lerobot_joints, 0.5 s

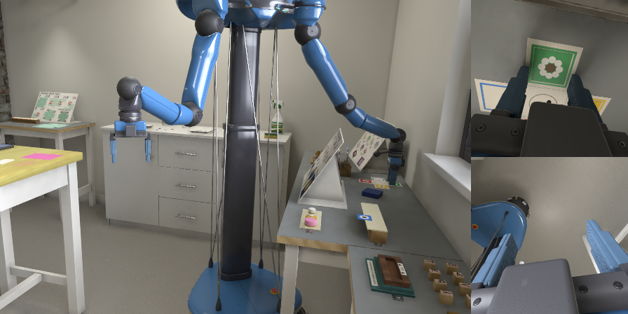R joints 48 13 102 0 -115 -48, 359 -531 1038, 0 0 -100, 0 -100 0, 94. L joints 82 29 41 0 -70 -24, 147 702 836, 0 0 -100, 85 -53 0, 53. Torso joints 841. Base. Camera 1557 -556 1318, -93 30 -22, 29 95 4
{"right_j1.pos": 48.5, "right_j2.pos": 13.1, "right_j3.pos": 102.1, "right_j4.pos": 0.0, "right_j5.pos": -115.2, "right_j6.pos": -48.5, "right_grip.pos": 100, "left_j1.pos": 82.3, "left_j2.pos": 28.6, "left_j3.pos": 41.1, "left_j4.pos": 0.2, "left_j5.pos": -69.9, "left_j6.pos": -24.2, "left_grip.pos": 57, "t1.pos": 840.7, "forward.pos": 0.0, "left.pos": 0.0, "turn_left.pos": 0.0}

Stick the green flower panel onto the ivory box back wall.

{"right_j1.pos": 48.5, "right_j2.pos": 13.1, "right_j3.pos": 102.0, "right_j4.pos": 0.0, "right_j5.pos": -115.2, "right_j6.pos": -48.5, "right_grip.pos": 100, "left_j1.pos": 81.6, "left_j2.pos": 32.0, "left_j3.pos": 35.9, "left_j4.pos": 0.2, "left_j5.pos": -68.0, "left_j6.pos": -23.5, "left_grip.pos": 57, "t1.pos": 840.7, "forward.pos": 0.1, "left.pos": 0.0, "turn_left.pos": 0.0}
